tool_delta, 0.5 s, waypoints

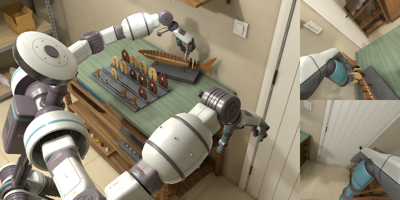R 269 844 762, 0 100 0, 91 0 41, 119, tips 21 -14 152, 30 130 154, 6 130 155. L 192 1155 1786, 18 96 22, -87 5 49, 1, tips 22 -46 153, 29 -68 155, 6 -67 154. Base. Camera 1360, -2 65 76, 100 3 0

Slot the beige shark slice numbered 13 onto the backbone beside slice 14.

R500500500 L508501527500500500499t502485495i500509497m500506497 B500500500
